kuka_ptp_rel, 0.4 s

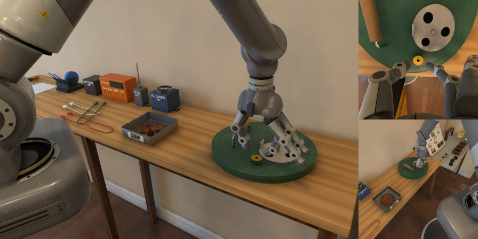R joints 1 38 1 102 -13 47 54, 615 -5 961, 0 0 -100, 41 -91 0, 36, tips 0 -30 176, 30 119 162, 0 29 178, -30 125 157. Torso joints 849. Camera 146 -482 1379, 39 81 -44, 88 -47 -8

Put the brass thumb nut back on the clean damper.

PTP_REL {A1 -0.08, A2 1.74, A3 -0.07, A4 -0.09, A5 0.56, A6 -1.94, A7 0.57}
GRIP(41.8)
